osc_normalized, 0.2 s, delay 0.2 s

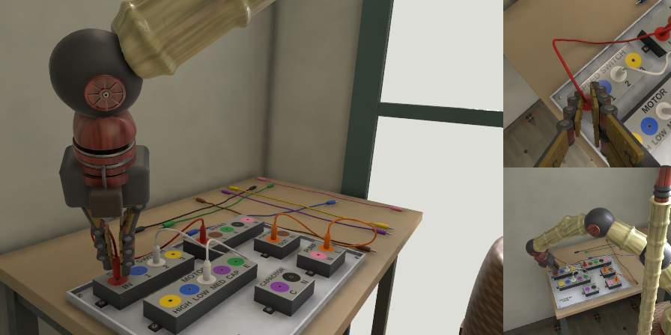R 559 503 68, 37 -24 -90, -53 -85 1, 10. Camera 107 736 316, 65 -73 -22, -74 -67 6

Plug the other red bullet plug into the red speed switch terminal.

[0.000, -0.003, -0.006, 0.000, 0.000, 0.000, 0.91]
